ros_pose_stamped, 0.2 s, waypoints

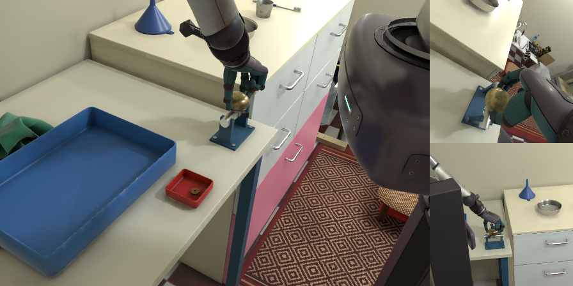R 303 -337 884, 0 0 -100, -42 -91 0, 51, tips 15 13 124, 24 78 125, 7 79 125, -10 40 65, -22 39 59. Camera 247 475 1373, 10 -79 -61, -98 -18 7
pose: {position: {x: 0.3034, y: -0.3373, z: 0.8842}, orientation: {x: 0.976, y: -0.216, z: -0.001, w: 0.001}}
gripper: {position: 0.0508}
thumb: {thumb_x: 0.0147, thumb_y: 0.0126, thumb_z: 0.1241}
index: {index_x: 0.0236, index_y: 0.0784, index_z: 0.1250}
middle: {middle_x: 0.0066, middle_y: 0.0786, middle_z: 0.1250}
ring: {ring_x: -0.0100, ring_y: 0.0401, ring_z: 0.0654}
little: {little_x: -0.0217, little_y: 0.0392, little_z: 0.0590}

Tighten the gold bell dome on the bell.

pose: {position: {x: 0.3040, y: -0.3371, z: 0.8846}, orientation: {x: 0.912, y: -0.410, z: -0.002, w: 0.001}}
gripper: {position: 0.0340}
thumb: {thumb_x: 0.0167, thumb_y: 0.0336, thumb_z: 0.1212}
index: {index_x: 0.0226, index_y: 0.0688, index_z: 0.1241}
middle: {middle_x: 0.0056, middle_y: 0.0699, middle_z: 0.1232}
ring: {ring_x: -0.0100, ring_y: 0.0402, ring_z: 0.0624}
little: {little_x: -0.0205, little_y: 0.0396, little_z: 0.0561}
